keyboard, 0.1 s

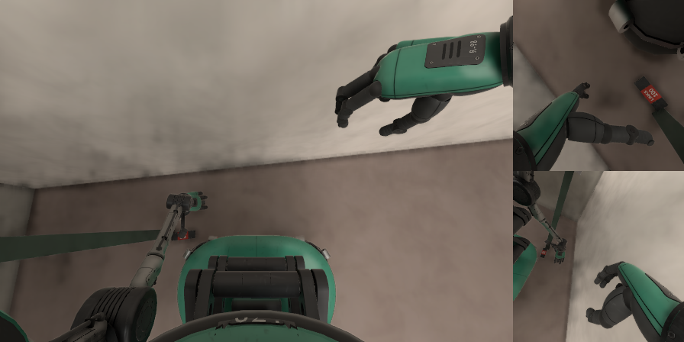R 168 262 150, -1 100 0, -94 -1 34, 48, tips 15 15 124, 23 78 125, 7 78 125, -10 40 66, -22 39 59. L -313 831 77, -72 70 3, -69 -71 -15, 96, tips 80 9 104, 27 -143 97, 4 -135 117, -18 -145 97, -36 -118 91. Base. Head 0 46. Camera 981, 0 96 27, 100 0 0

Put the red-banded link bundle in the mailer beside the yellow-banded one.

L> a1 f2 s9 e1
